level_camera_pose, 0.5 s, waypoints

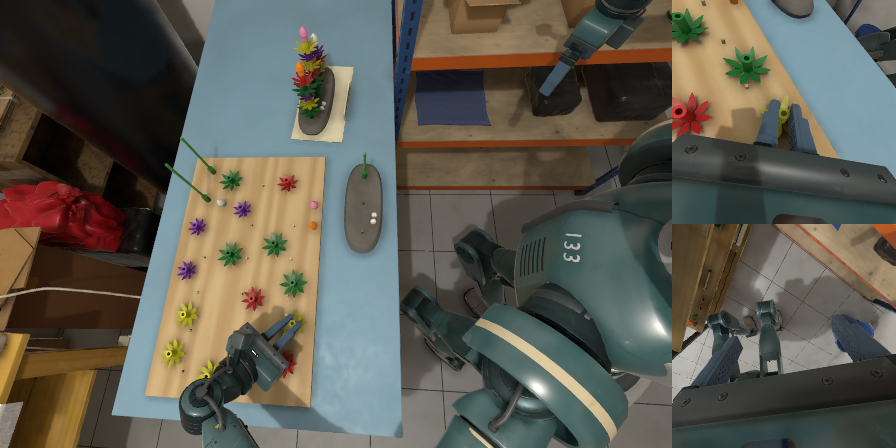R 404 481 472, 0 100 0, 74 0 68, 110. L -148 646 12, 50 64 59, 77 0 -64, 13. Base. Camera 681, -8 94 33, 100 9 0
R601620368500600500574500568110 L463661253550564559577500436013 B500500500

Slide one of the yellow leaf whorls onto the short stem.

L464652256550564559577500436000
